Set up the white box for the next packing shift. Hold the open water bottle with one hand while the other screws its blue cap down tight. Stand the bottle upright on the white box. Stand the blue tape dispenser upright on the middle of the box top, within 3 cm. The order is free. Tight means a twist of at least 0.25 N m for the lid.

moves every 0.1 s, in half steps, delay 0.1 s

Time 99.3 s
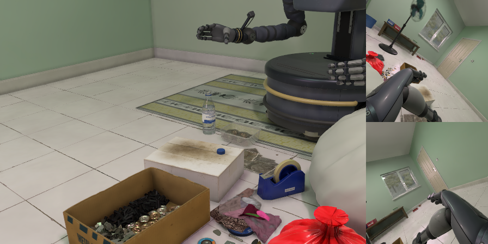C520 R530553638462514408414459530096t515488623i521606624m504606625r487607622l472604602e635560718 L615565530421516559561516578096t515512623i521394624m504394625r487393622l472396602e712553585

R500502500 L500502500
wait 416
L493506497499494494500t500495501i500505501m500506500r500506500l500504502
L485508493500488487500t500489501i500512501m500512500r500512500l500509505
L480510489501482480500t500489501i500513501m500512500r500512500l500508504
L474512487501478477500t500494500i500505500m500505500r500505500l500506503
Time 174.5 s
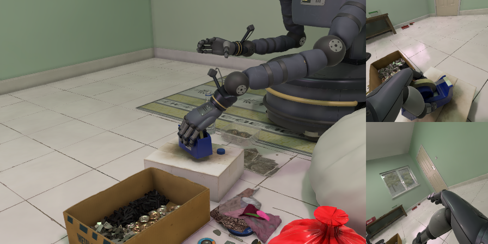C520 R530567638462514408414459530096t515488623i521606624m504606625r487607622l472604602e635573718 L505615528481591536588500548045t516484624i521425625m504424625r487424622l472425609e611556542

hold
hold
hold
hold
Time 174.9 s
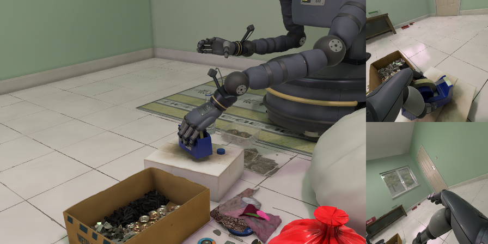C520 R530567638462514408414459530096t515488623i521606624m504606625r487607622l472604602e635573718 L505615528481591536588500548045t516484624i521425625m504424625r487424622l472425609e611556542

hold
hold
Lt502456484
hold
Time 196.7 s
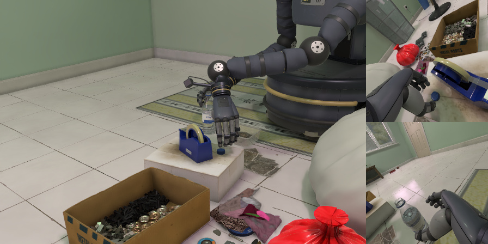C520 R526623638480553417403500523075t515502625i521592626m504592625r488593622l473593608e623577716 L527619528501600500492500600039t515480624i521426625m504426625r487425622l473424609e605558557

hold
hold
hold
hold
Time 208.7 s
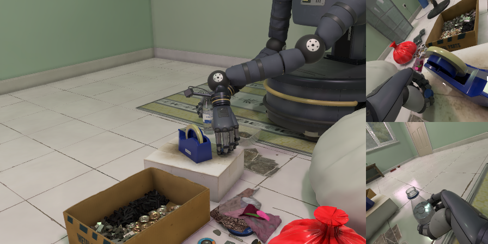C520 R523630624480553417403500523043t516517624i520574625m504576625r487573621l472589609e609581711 L527627528500600500492500600018t516470624i521438625m504436625r487443622l472440609e602557560

hold
Rt499525494i500487497
R500504500
hold
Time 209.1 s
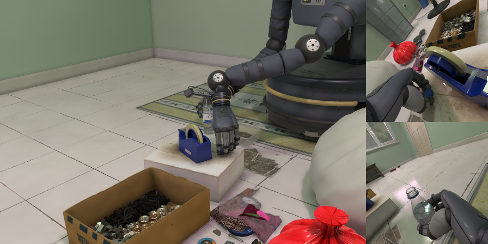C520 R523630624480553417403500523043t516517624i521574625m504576625r487573621l472589609e609581711 L527627528500600500492500600018t516470624i521438625m504436625r487443622l472440609e602557560

hold
hold
hold
hold
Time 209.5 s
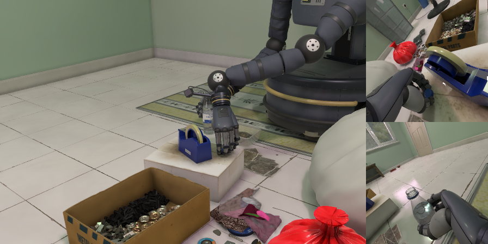C520 R523630624480553417403500523043t516517624i521574625m504576625r487573621l472589609e609581711 L527627528500600500492500600018t516470624i521438625m504436625r487443622l472440609e602557560

hold
hold
hold
hold
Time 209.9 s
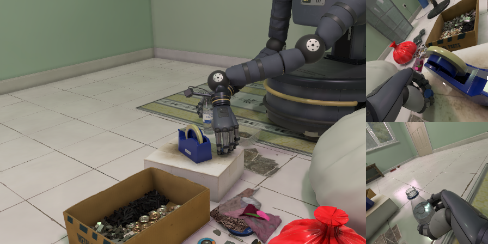C520 R523630624480553417403500523043t516517624i521574625m504576625r487573621l472589609e609581711 L527627528500600500492500600018t516470624i521438625m504436625r487443622l472440609e602557560

hold
hold
hold
Rt498525494r501497500
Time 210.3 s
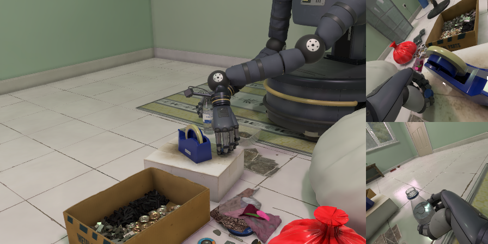C520 R523630624480553417403500523043t516517624i521574625m504576625r487573621l472589609e609581711 L527627528500600500492500600018t516470624i521438625m504436625r487443622l472440609e602557560

hold
hold
hold
hold
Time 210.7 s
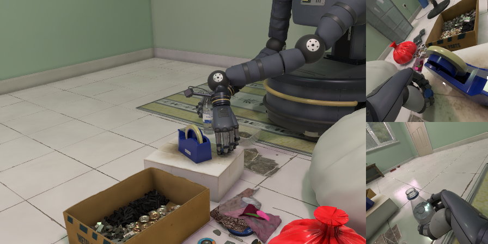C520 R523630624480553417403500523043t515517624i521574625m504576625r488574622l472589609e609581711 L527627528500600500492500600018t516470624i521438625m504436625r487443622l472440609e602557560

hold
hold
Lt500477492i499513496m501511496
hold
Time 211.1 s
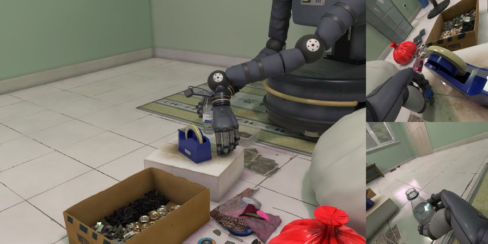C520 R523630624480553417403500523043t515517624i521574625m504576625r488574622l472589609e609581711 L527627528500600500492500600018t516470624i521438625m504436625r487443622l472440609e602557560

hold
hold
hold
hold
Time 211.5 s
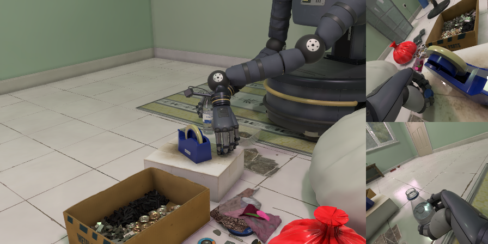C520 R523630624480553417403500523043t514517624i521574625m504576625r488574622l472589609e609581711 L527627528500600500492500600018t515470624i521438625m504436626r487443622l472440609e602557560

hold
hold
hold
hold
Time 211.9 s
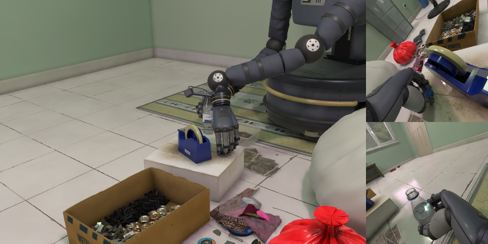C520 R523630624480553417403500523043t514517624i521574625m504576625r488574622l472589609e609581711 L527627528500600500492500600018t515470624i521438625m504436626r487443622l472440609e602557560

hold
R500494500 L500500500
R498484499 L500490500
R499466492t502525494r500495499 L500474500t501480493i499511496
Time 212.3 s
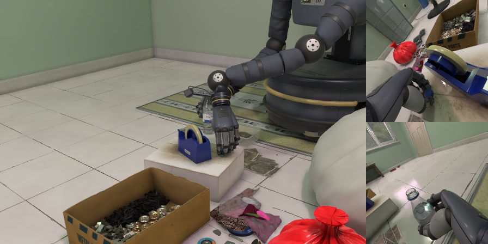C520 R523629624480553418403500523043t513517624i521574625m504576625r488575622l472589609e609580712 L527627528501600500492500600018t515470624i521438625m504436626r487443622l472440609e603558559

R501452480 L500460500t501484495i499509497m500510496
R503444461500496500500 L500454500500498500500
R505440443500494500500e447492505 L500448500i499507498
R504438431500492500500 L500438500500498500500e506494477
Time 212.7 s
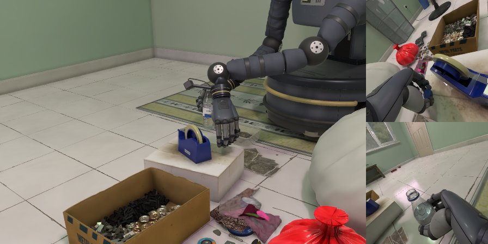C520 R523619618482553417402500522043t513517624i521574625m504576625r487574622l472589609e601579715 L527618528501600500491500600018t515470624i521439625m504436626r487443622l472440609e605558556

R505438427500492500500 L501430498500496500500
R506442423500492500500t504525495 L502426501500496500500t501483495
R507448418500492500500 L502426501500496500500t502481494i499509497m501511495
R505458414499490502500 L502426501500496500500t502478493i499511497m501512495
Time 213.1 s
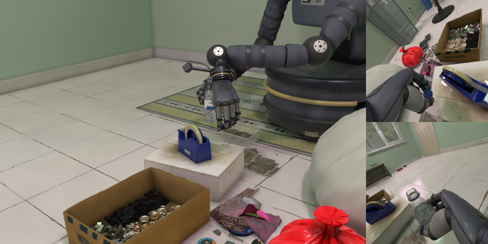C520 R525606602486553417401500516043t514517624i521574625m504576625r487574622l472589609e592580707 L527602528500600500489500599018t515470624i521439625m504436626r487443622l472440609e605557552

R506468410499490502500e459506436 L500426500500494500500t502477492i500511496
R506480407500490500500e463504428 L502426501501492498500t501479493i500510496
R506488407500490500500e471502425 L503428503501492498500t501482494i500509497m501511495
R505496424500492500500e479500437 L503442503500492500500t500485496i499506498m500510496
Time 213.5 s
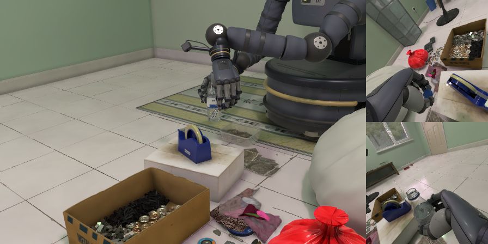C520 R526600582492553416400499509043t515517624i521574625m504576625r487574622l472589609e585581692 L528585529500600500484500599017t515470624i521439625m504436625r487443622l472440609e603552550

R504500444e484500453 L497454503499492502500t500484495e480496530
R504500454500496500500 L500466503500492500500e478514572
R504500451500494500500 L506472502501490498500t501481494i499508497e479510570
R505500434499494502500e469488449 L507468501498488499500t501479493i500509497m501511495e476496561
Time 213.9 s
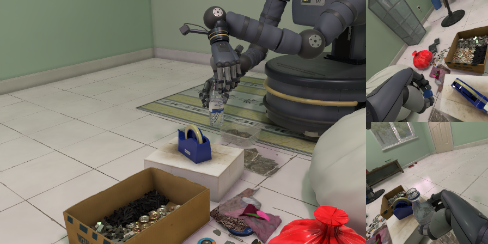C520 R527600569496553415400499505043t515517624i521574625m504576625r487574622l472589609e582581682 L528575529500600501478499598018t515470624i521439625m503436625r487443622l472440609e599553561

R506502417500492500500e466482434 L506462502498488499500t501480494e473486558
R506500407500490500500e475480420 L505470504498490499500t501479493e476484548
R506500404500490500500e483478414 L503482503498492499500t501477492i499511497m501512495e484486529
R507500405502492501500e484474415 L502498501t500479493i499509497m501511495e492494509
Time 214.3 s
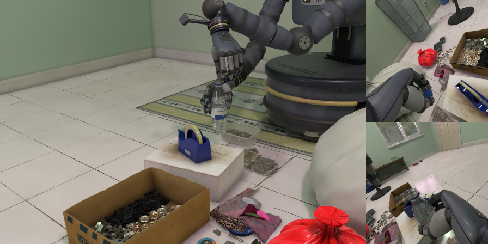C520 R529600550501553415400499498043t515517624i521574625m504576625r487574622l472589609e577577666 L529568529500600500470500595017t516470624i521439625m503436625r487443622l472440609e594551570

R508500411502492501500e473464422 L500510500500498500500t500485495i499506498m501510496e500500497
R507508428500492500500e472462436 L500522500e505504491
R502518447e479466450 L500526500t500484495e508506491
R501528470500498500500e487476466 L500530500e509508492
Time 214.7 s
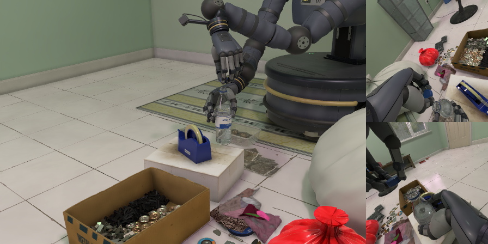C520 R530602533506553416400499492043t515517624i521574625m504576625r487574622l472589609e572569651 L529571529501600500469500595018t515471624i521439625m504437625r487443622l472440609e595552569

R501532486e491486480 L500530500e508508491
R501528496e493492489 L502530501e508508491
R498520499e494494495 L500528500e508508491
R500510500e494496498 L500524500e505504491
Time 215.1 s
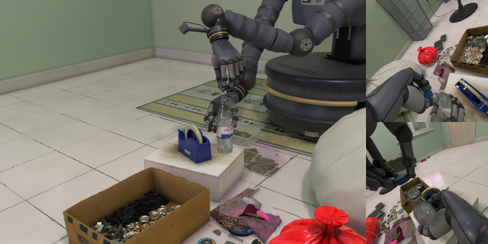C520 R530608530506553416400499492043t515517624i521574625m504576625r487574622l472589609e572567648 L529577529501600500469500595018t515471624i521439625m504436625r487443622l472440609e597554567

Re497498500 L500518500e505502491
R499506502 L500512500e502502494
R499506502
hold
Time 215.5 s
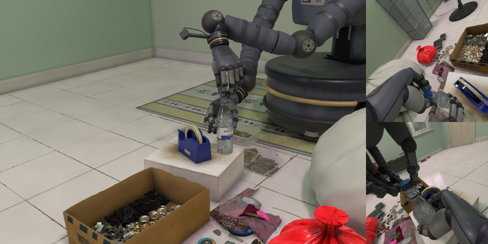C520 R530608530506553415400499492043t516516624i521574625m504576625r487573622l472589609e571567648 L529580529500600500469500595018t515471624i521439625m504436625r487443622l472440609e598555566

hold
Rt499525494
hold
hold
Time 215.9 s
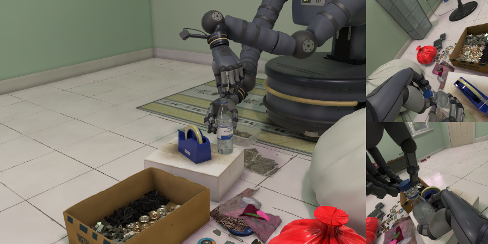C520 R530608530506553415400499492043t516516624i521574625m504575625r487573622l472589609e571567648 L529580529500600500469500595018t515471624i521439625m504436625r487443622l472440609e598555566

hold
hold
hold
Lt499484496
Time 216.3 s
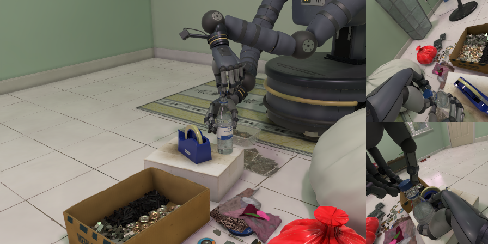C520 R530608530506553415400499492043t516516624i521574625m504576625r487573622l472589609e571567648 L529580529500600500469500595018t515471624i521439625m504436625r487443622l472440609e598555566

hold
hold
Rt498525494m501492498
hold
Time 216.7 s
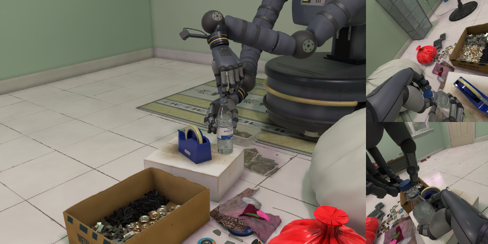C520 R530608530506553415400499492043t516516624i521574625m504576625r487573622l472589609e571567648 L529580529500600500469500595018t515471625i521439625m504436625r487443622l472440609e598555566

hold
L500508500
L497514500e502498491
L497518500e503498487
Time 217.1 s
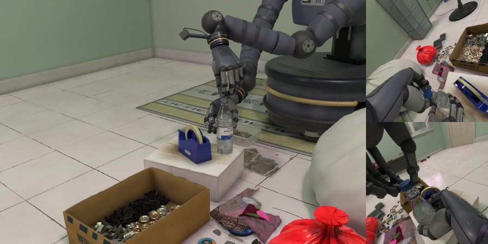C520 R530608530506553415400499492043t516516624i521573625m504576625r488573622l472589609e571567648 L529581529500600500469500595018t515471625i521439625m504436625r487443622l472440609e598555566

L498516499e504500488
L500516500e503500490
L500514500500504500500e506502487
L500508500500518500500e517508473
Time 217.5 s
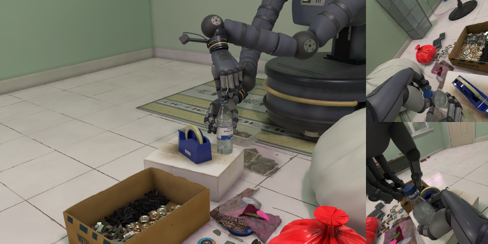C520 R530608530506553416400499492043t515516624i521573625m504576625r488573622l472589609e571567648 L529584530501600500469500595018t515471625i521439625m504436625r487443622l472440609e599555563

L500504500500538500500e531518458
L500506500500560500500t500481494i499507498m501511495
L500506503502578501500t501478493i499508498e560536451
L500506503502588501500t501476491i500509497m501512495
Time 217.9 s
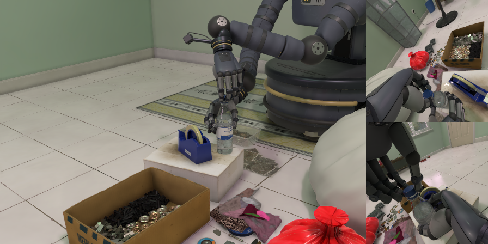C520 R530608530506553416400499492043t515516624i521573625m504576625r488573622l472589609e571567648 L529584530501600500502500600018t515471625i520440625m504437625r487443622l472440609e609561554

L502504501500590500500i500509497e566518438
L502504501500590500500
L503506500500590500500
L503504500502590501500e554494440
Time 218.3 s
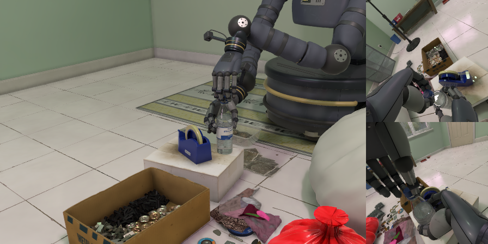C520 R530608530506553416400499492043t515516624i521574625m504576625r488573622l472589609e571567648 L529584531501600499563500577017t515470624i521440625m504437625r487443622l472440609e622564542

L503504500502588501500
L504504498500588500500
L504504498500590500500
L503504497503590500500
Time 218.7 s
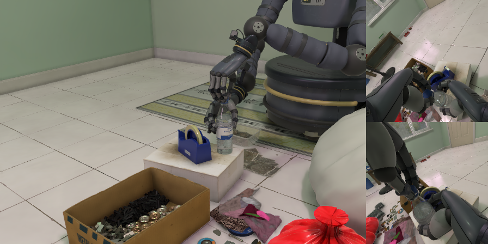C520 R530608530506553416400499492043t515516624i521574625m504576625r488573622l472589609e571567648 L530584531501600499597500523017t516470624i521440625m504437625r487443622l472440609e630560531

L504504495503588500500
L504504495502588501500
L502504494502590501500
L502504494502590501500
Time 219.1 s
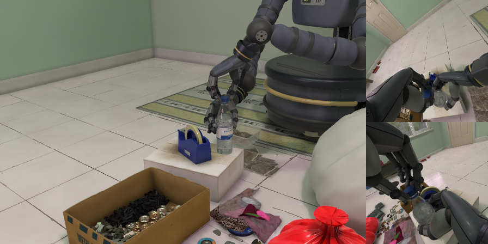C520 R530608530506553416400499492043t516517624i521574625m504576625r488573622l472589609e571567648 L531584531500600499591500458017t516470624i521440625m504437625r487443622l472440609e627552526

L501504496500586500500
L501504496500572500500
L500504497500556500500t498477492i499510496
L500502497500532500500
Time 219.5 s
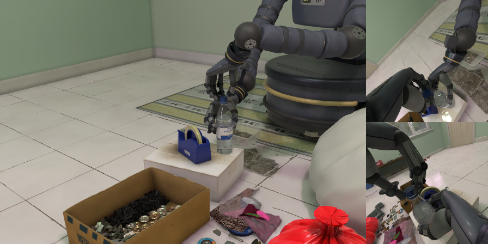C520 R530608530506553416400499492043t516517624i521574625m504576625r488573622l472589609e571567648 L531584531500600500554500416017t516470624i521439625m504437625r487443622l472440609e616544527

hold
Rt497525494
L498504499500500500500
hold
